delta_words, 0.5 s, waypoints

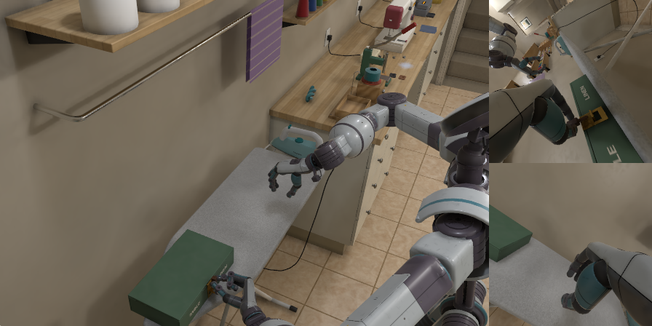R 166 1131 1392, -15 98 8, -88 -17 44, 40, tips 21 28 153, 30 88 155, 6 88 155. L -61 1237 1039, -88 0 47, -46 9 -88, 1, tips 21 -43 152, 24 -72 155, 9 -56 79. Base. Camera 2210, 1 59 81, 100 -2 0

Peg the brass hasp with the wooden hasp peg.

R right 0 open 1t500500500m500500500 L left 1 down 13 close 1t502488496i501512496m500500500 B500500500
